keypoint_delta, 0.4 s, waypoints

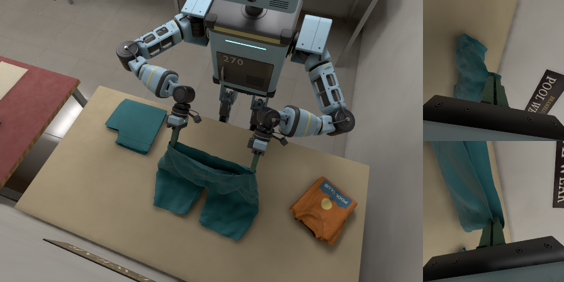R -185 948 471, -26 65 -72, -23 -76 -60, 2. L 136 949 361, -25 65 -72, -21 -76 -61, 3. Base. Camera 1239, -3 89 45, 100 3 0

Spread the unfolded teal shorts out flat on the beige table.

R517550549498496497500503502 L515545544505514509503505505 B500500500
